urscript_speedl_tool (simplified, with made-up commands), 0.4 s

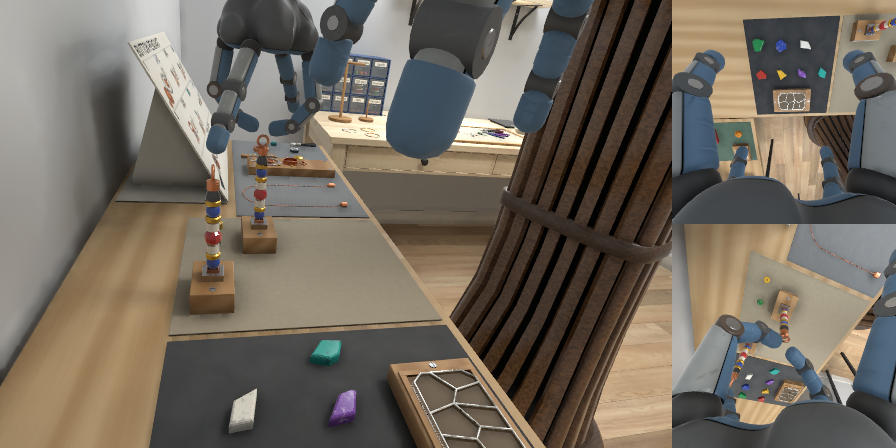R -85 143 587, 1 100 0, 98 -1 -20, 14, tips 0 -17 163, 146 0 158, 0 17 163, -146 0 157. L 90 27 222, -12 99 -3, -83 -8 55, 195, tips 0 110 179, 110 0 179, 0 -110 179, -110 0 179. Camera 319, 5 42 91, 99 -12 0

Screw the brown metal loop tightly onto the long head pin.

right: speedl(in_tool([0.000, 0.000, 0.001, 0.00, 0.00, -1.85]), a=5)
right: rq_move(236)
right: set_thumb([0.000, 0.000, 0.000])
right: set_index([0.000, 0.000, 0.000])
right: set_middle([0.000, 0.000, 0.000])
right: set_ring([0.000, 0.000, 0.000])
left: speedl(in_tool([0.000, 0.000, 0.000, 0.00, 0.00, 0.00]), a=5)
left: rq_move(0)
left: set_thumb([0.000, 0.000, 0.000])
left: set_index([0.000, 0.000, 0.000])
left: set_middle([0.000, 0.000, 0.000])
left: set_ring([0.000, 0.000, 0.000])
